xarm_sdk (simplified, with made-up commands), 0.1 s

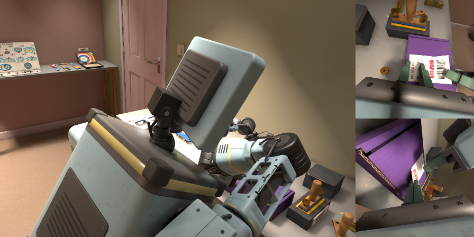R 546 -37 92, 74 -43 -51, 57 2 82, 0. L 639 -46 94, -3 -67 -74, -100 8 -3, 23. Base. Camera -198 -473 700, 58 71 -40, 78 -62 5
right.set_servo_cartesian([546.0, -37.1, 91.7, 122.1, 15.0, 69.1])
right.set_gripper_position(0)
left.set_servo_cartesian([639.2, -45.9, 93.9, -178.0, -42.0, -95.9])
left.set_gripper_position(177)
base.move(0.0, 0.0, 0.0)

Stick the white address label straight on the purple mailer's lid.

right.set_servo_cartesian([545.6, -36.8, 91.8, 122.2, 15.1, 69.1])
left.set_servo_cartesian([639.2, -45.9, 83.9, -177.9, -42.0, -95.9])
base.move(-0.1, -0.1, 0.0)
